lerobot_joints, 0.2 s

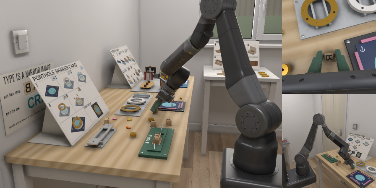R joints 33 34 95 38 26 -58, 511 -284 27, 56 -5 -83, -9 -100 0, 30. Torso joints 301. Base. Camera 179 961 452, 30 -92 -26, -95 -31 -1
{"j1.pos": 32.9, "j2.pos": 33.6, "j3.pos": 94.9, "j4.pos": 37.7, "j5.pos": 25.5, "j6.pos": -58.3, "grip.pos": 27, "t1.pos": 301.2, "forward.pos": 0.0, "left.pos": 0.0, "turn_left.pos": 0.0}

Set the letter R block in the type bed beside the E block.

{"j1.pos": 32.8, "j2.pos": 33.5, "j3.pos": 95.0, "j4.pos": 37.5, "j5.pos": 25.4, "j6.pos": -57.9, "grip.pos": 10, "t1.pos": 301.2, "forward.pos": 0.1, "left.pos": 0.0, "turn_left.pos": 0.0}
